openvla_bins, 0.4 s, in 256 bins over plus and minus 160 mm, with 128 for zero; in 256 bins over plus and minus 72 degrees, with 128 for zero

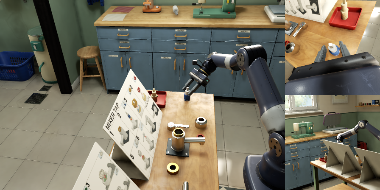R 249 -24 1379, -65 75 9, -46 -48 75, 44. Camera 1649, -6 -82 -58

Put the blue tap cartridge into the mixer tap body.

129 128 129 128 128 128 10
